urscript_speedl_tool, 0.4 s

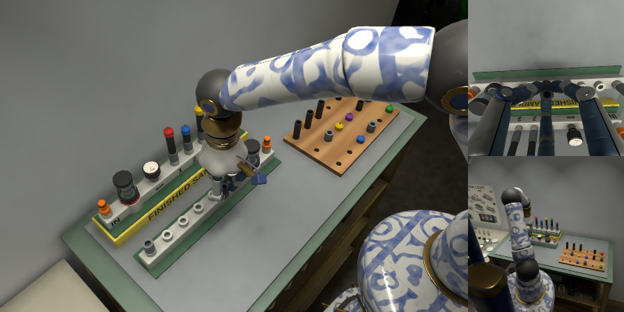R -23 644 450, 0 100 0, -97 0 -25, 15, tips 0 -14 146, 14 8 146, -15 9 146. Base. Camera 770, -1 77 64, 100 1 0

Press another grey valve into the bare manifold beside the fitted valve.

speedl(in_tool([0.060, 0.223, 0.001, 0.00, 0.01, -0.23]), a=5)
rq_move(254)
set_thumb([0.000, 0.004, -0.002])
set_index([-0.004, -0.003, -0.004])
set_middle([0.005, -0.002, -0.005])
set_base([0.000, 0.000, 0.000])
